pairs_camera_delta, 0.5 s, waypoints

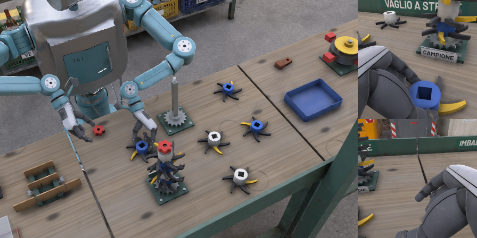R -325 47 1434, 65 47 60, 2 77 -63, 38, tips 15 10 125, 15 83 125, 6 43 74. L -140 103 1523, -20 95 24, -94 -26 21, 29, tips 15 -15 125, 16 -74 126, 6 -44 74. Base. Camera 1274, 0 -63 -77

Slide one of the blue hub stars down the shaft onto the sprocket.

R: position x=+0 y=+0 z=+0 grip=+1 thumb thumb_x=+0 thumb_y=+0 thumb_z=+0 index index_x=+0 index_y=+0 index_z=+0 middle middle_x=+0 middle_y=+0 middle_z=+0 | L: position x=+0 y=-1 z=-1 grip=-17 thumb thumb_x=+1 thumb_y=-23 thumb_z=-4 index index_x=+1 index_y=+23 index_z=-6 middle middle_x=+0 middle_y=+0 middle_z=-5
